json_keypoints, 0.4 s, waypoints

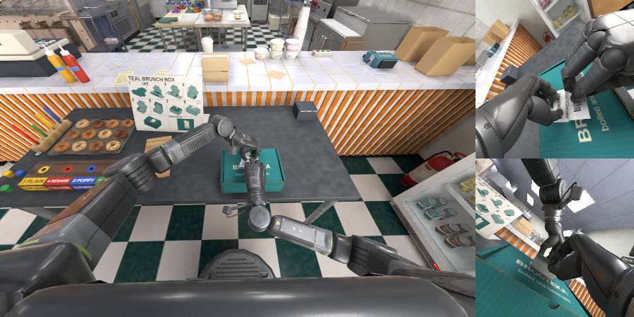R 449 -56 134, 85 -3 -53, 53 6 85, 0, tips 15 38 124, 21 51 126, 4 51 125, -13 47 121, -28 49 110. L 513 -64 104, 1 -4 -100, -20 98 -4, 20, tips 15 -29 124, 21 -64 125, 4 -64 125, -12 -65 122, -27 -67 109. Base. Head -1 51. Camera 68 -2 657, 62 -1 -78, -2 -100 0
{"right": {"points": [346.8, -52.1, 197.5, 443.5, -56.4, 125.8, 454.1, -55.1, 142.8], "thumb": [15.2, 37.7, 123.9], "index": [21.0, 51.0, 125.6], "middle": [4.3, 50.8, 124.8], "ring": [-12.7, 46.9, 121.5], "little": [-27.7, 49.0, 109.6]}, "left": {"points": [511.8, -59.4, 223.8, 509.1, -44.4, 103.2, 517.2, -83.4, 104.7], "thumb": [15.0, -29.1, 123.9], "index": [21.0, -63.9, 125.5], "middle": [4.4, -64.1, 125.0], "ring": [-12.1, -64.8, 121.9], "little": [-27.3, -67.1, 109.3]}, "base": [0.0, 0.0, 0.000], "head": [-0.021, 0.893]}

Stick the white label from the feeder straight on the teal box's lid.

{"right": {"points": [347.8, -52.5, 196.5, 444.4, -56.7, 124.8, 455.0, -55.5, 141.7], "thumb": [16.1, 41.0, 123.6], "index": [21.0, 47.4, 124.4], "middle": [4.3, 50.8, 124.5], "ring": [-12.7, 47.7, 121.4], "little": [-27.8, 49.0, 109.5]}, "left": {"points": [512.4, -55.2, 231.8, 509.6, -40.9, 111.2, 517.5, -78.4, 112.6], "thumb": [15.7, -31.1, 123.6], "index": [21.0, -63.8, 125.5], "middle": [4.4, -64.1, 125.5], "little": [-27.3, -66.9, 109.3]}, "base": [0.0, 0.1, 0.000], "head": [-0.019, 0.893]}
